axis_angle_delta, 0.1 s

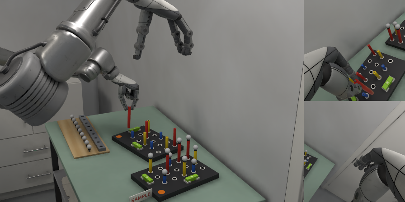R 539 -427 563, 0 0 -100, 100 0 0, 104, tips 9 -10 133, 25 112 135, 7 113 135, -11 113 131. L 673 166 183, -1 0 -100, -99 13 1, 0, tips 17 -39 134, 17 -62 136, 7 -48 69, -11 -46 62. Base. Camera 148 -1282 792, 37 86 -36, 92 -40 0

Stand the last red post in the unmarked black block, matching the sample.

right position: -0.1 0.0 0.0
left position: 5.3 -2.3 -0.3; rotation: -0.09 -0.99 0.09 0.7; gripper: 0.0; thumb: 0.1 -1.3 -0.5; index: 0.2 1.3 -0.5; middle: 0.0 0.0 -0.1; ring: 0.0 0.0 -0.1
base: 0.0 0.0 0.0
